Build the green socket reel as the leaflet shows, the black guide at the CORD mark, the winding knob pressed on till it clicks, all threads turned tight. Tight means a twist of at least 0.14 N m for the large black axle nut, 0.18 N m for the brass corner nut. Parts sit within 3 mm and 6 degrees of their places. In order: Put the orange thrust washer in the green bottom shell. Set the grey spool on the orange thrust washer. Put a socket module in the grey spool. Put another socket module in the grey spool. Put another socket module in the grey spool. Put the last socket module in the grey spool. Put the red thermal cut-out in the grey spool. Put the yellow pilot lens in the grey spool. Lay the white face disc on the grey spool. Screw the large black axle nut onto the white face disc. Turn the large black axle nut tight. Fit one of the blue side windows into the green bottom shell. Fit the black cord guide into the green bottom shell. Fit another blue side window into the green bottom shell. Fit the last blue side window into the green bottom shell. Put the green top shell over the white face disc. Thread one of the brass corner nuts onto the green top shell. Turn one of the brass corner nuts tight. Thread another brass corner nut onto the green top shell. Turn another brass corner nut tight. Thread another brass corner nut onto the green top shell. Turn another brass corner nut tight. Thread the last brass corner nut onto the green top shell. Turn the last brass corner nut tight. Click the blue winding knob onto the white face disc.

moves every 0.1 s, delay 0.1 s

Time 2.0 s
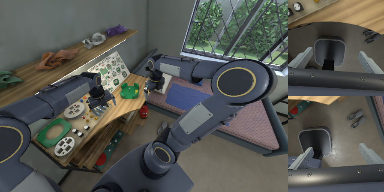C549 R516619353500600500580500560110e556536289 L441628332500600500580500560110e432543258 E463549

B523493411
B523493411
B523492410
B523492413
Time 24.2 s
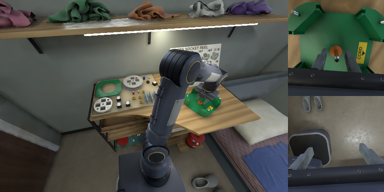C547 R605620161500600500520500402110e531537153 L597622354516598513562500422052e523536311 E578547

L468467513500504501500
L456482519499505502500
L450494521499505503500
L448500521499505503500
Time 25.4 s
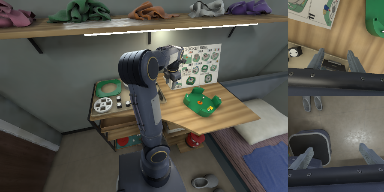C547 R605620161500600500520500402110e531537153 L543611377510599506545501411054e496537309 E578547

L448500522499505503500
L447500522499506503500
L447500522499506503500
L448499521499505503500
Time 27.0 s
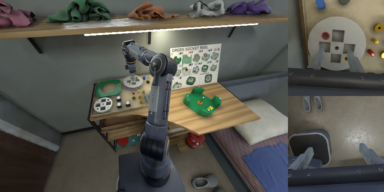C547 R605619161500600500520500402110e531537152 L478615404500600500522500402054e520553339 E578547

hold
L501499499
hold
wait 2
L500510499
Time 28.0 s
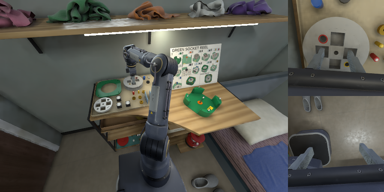C547 R605619161500600500520500402110e531537152 L479623404500600500522500403054e521553339 E578547

L499503499500500500500
hold
L500499500500500500460
L500499500500500500460
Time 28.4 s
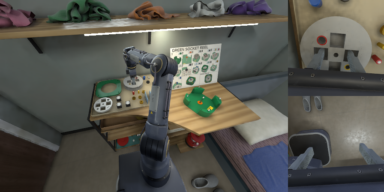C547 R605619161500600500520500402110e531537152 L478625404500600500522500403054e521554340 E578547

L500499499500500500460
hold
L500499499500500500460
L499499500500500500463
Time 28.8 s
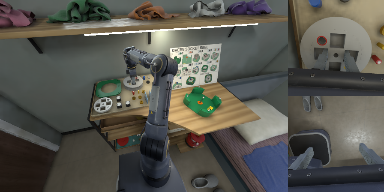C547 R605619161500600500520500402110e531537152 L479624404500600500522500403037e521554340 E578547

hold
hold
hold
L500490499e502500500
L501479498
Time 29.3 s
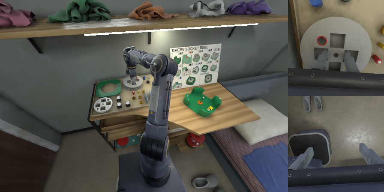C547 R605619161500600500520500402110e531537152 L478624404500600500522500403037e522554340 E578547

L508468494500499500500
L516463488500498500500
L530470479500496500500
L541482471500495500500
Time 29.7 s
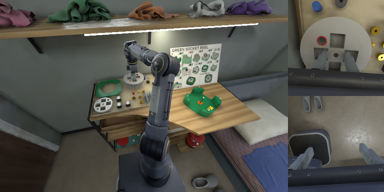C547 R605619161500600500520500402110e531537152 L483612401500600500524500403037e522547331 E578547

L547491467500495499500e473466444
L547492467500495499500e448473447
L545492469499495499500e439485459
L547492469499495500500e445495472
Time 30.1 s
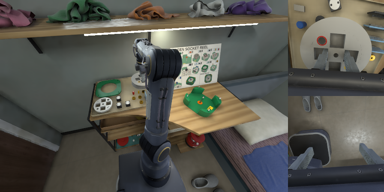C547 R605619161500600500520500402110e531537153 L502608388500600500532500405037e505536310 E578547

L548492469500494500500e459500481
L549492470500494500500
L549493472500494499500
L552494473500495499500
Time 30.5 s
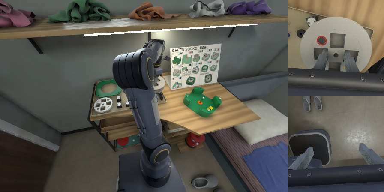C547 R605620161500600500520500402110e531537153 L522605376500600500539500408037e492536304 E578547

L552495475499494500500
L552496478499494500500
L552496482500495499500
L553497483500495499500
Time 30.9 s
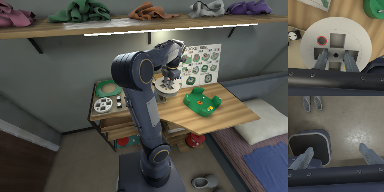C547 R605620161500600500520500402110e531537153 L543604366499600500546500411037e495536307 E578547

L555498485500494500500
L556498487500494500500
L555498488500495499500
L554498488500495499500
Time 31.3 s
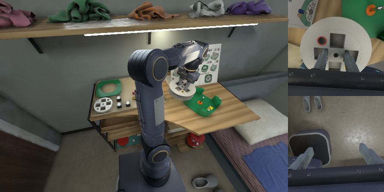C547 R605620161500600500520500402110e531537153 L567603361499600500554501416037e509536311 E578547

L554499488500495499500
L554499488500495500500
L548499489500495499500
L540499491500496499500
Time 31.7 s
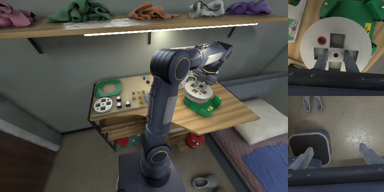C547 R605620161500600500520500402110e531537153 L589603356499600500560500420037e525538314 E578547

L524504495
L509510498
L499508500
hold
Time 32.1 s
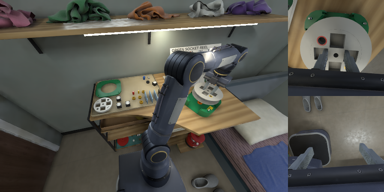C547 R605620161500600500520500402110e531537152 L598606354500600500562500421037e530539315 E578547

hold
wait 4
L498499500
hold
hold
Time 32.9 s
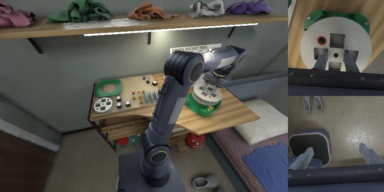C547 R605620161500600500520500402110e531537153 L598606354500600500562500421037e530539315 E578547

hold
L499500499
L499503499
L500505499
L500506500
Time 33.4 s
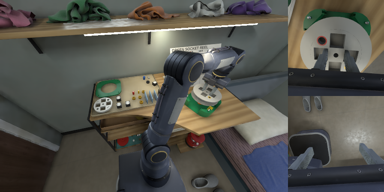C547 R605620161500600500520500402110e531537153 L598607354500600500562500421037e530539315 E578547

L499507500
L498508500
L499508500
L499507500
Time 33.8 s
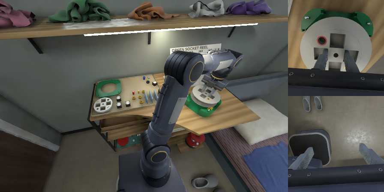C547 R605620161500600500520500402110e531537153 L598611354500600500562500421037e530540315 E578547

L499504499
hold
hold
hold
L499507500
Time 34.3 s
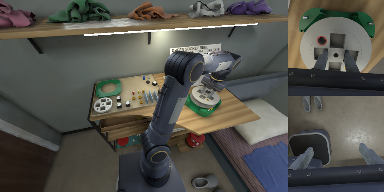C547 R605620161500600500520500402110e531537153 L597612354500600500562500421037e531540315 E578547

L499516500
L499521500
L500519499
L499515499
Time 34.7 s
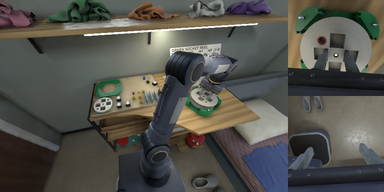C547 R605620161500600500520500402110e531537152 L598619354500600500562500421037e532540316 E578547

L499510500
L499504500
hold
hold
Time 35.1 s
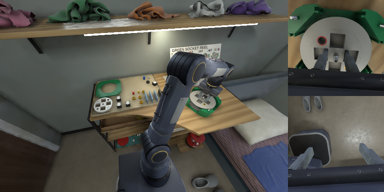C547 R605620161500600500520500402110e531537153 L598623354500600500562500421037e533541316 E578547

L499500500500500500513
hold
hold
hold
hold
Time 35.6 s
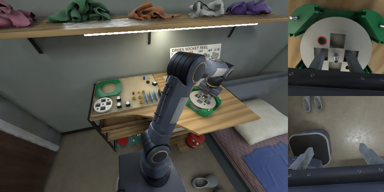C547 R605620161500600500520500402110e531537153 L598623354500600500562500421050e533541316 E578547

hold
L499491499
L498482500500500500491
L492472502
L482468505
L467476510
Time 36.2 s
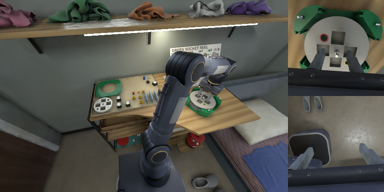C547 R605620161500600500520500402110e531537153 L596615354500600500562500421047e528539315 E578547

L455489514
L449498516
L448499517
L449500518
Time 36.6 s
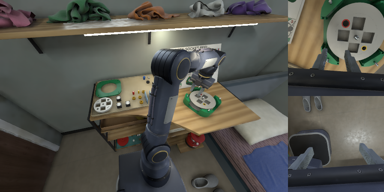C547 R605620161500600500520500402110e531537153 L577611360500600500562500421041e515537313 E578547

L451500520
L452500523
L452499527
L455500530
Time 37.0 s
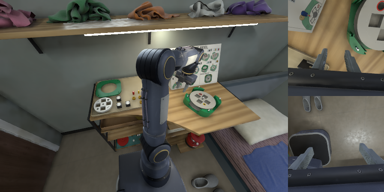C547 R605620161500600500520500402110e531537153 L557611369500600500562500421041e507536311 E578547

L457500533
L459500536
L463500537
L465500538
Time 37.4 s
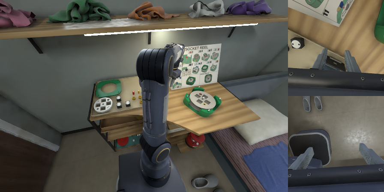C547 R605620161500600500520500402110e531537153 L540611383500600500562499421041e511537314 E578547

L464501539
L467505536
L471510532501499500500
L482517520
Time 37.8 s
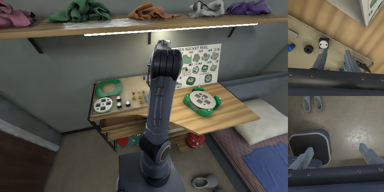C547 R605620161500600500520500402110e531537152 L526613399500600499562499421041e520542324 E578547

L491520509
L498514501
hold
hold
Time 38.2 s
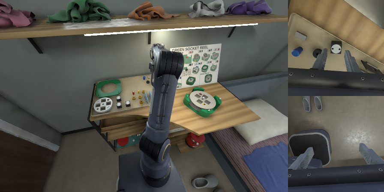C547 R605620161500600500520500402110e531537152 L523619403500600500562500422041e521544326 E578547

hold
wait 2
L500500500
hold
hold
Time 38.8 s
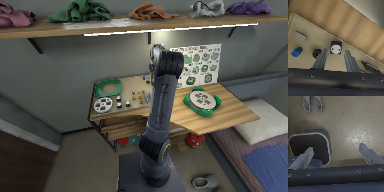C547 R605620161500600500520500402110e531537152 L523619403500600500562500422041e521544326 E578547

L500499499
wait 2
L499508499
L499516499499500500500
L499518499
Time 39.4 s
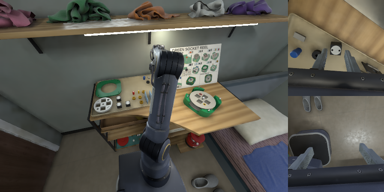C547 R605620161500600500520500402110e531537153 L523623403500600500562500422041e522544327 E578547

L500515499
L500509499
hold
hold
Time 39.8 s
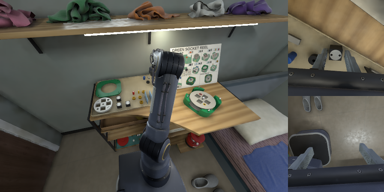C547 R605620161500600500520500402110e531537152 L523627403500600499562499422041e523545328 E578547

L500499499500500500460
hold
hold
hold
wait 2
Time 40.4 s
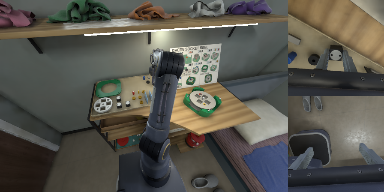C547 R605620161500600500520500402110e531537152 L523627403500600499563499422029e523545328 E578547

hold
hold
L499491500
L500482498
L506473490
